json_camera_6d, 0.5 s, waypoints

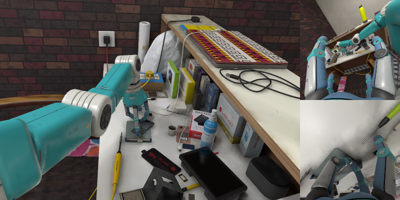R -40 72 880, 15 86 49, 99 -12 -8, 1, tips 0 -5 121, 75 0 121, 0 9 123, -78 0 121. L -578 -59 421, 97 0 26, 25 22 -94, 126, tips 0 73 123, 73 0 123, 0 -73 123, -73 0 123. Camera 528, 7 -86 -51
{"right": {"position": [-0.040, 0.072, 0.880], "rotation": [0.010, -0.494, 0.870, 0.989, -0.123, -0.081], "gripper": 0.001, "thumb": [0.000, -0.005, 0.121], "index": [0.075, 0.000, 0.121], "middle": [0.000, 0.009, 0.123], "ring": [-0.078, 0.000, 0.121]}, "left": {"position": [-0.578, -0.059, 0.421], "rotation": [0.059, -0.976, -0.209, 0.253, 0.217, -0.943], "gripper": 0.126, "thumb": [0.000, 0.073, 0.123], "index": [0.073, 0.000, 0.123], "middle": [0.000, -0.073, 0.123], "ring": [-0.073, 0.000, 0.123]}}

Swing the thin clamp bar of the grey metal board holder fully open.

{"right": {"position": [-0.040, 0.072, 0.886], "rotation": [-0.052, -0.489, 0.870, 0.975, -0.214, -0.062], "gripper": 0.000, "thumb": [0.000, 0.017, 0.104], "index": [0.075, 0.000, 0.122], "middle": [0.000, -0.028, 0.087], "ring": [-0.075, 0.000, 0.122]}, "left": {"position": [-0.578, -0.059, 0.421], "rotation": [0.059, -0.976, -0.209, 0.254, 0.218, -0.943], "gripper": 0.126, "thumb": [0.000, 0.073, 0.123], "index": [0.073, 0.000, 0.123], "middle": [0.000, -0.073, 0.123], "ring": [-0.073, 0.000, 0.123]}}
